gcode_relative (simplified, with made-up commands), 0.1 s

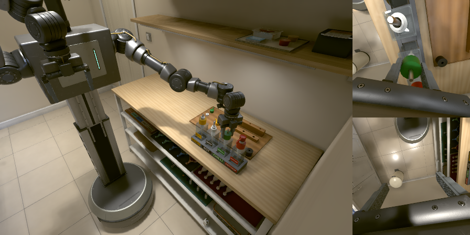R 373 -103 510, 0 0 -100, 0 100 0, 110. L 677 447 169, 0 0 -100, 46 89 0, 41. Base. Camera 1028 -198 819, -60 51 -61, 66 75 -2

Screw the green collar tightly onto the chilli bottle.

T2 G91 G1 X0.7 Y0.2 Z-0.1 A-0.1 B-0.1 C-11.4 S32.9
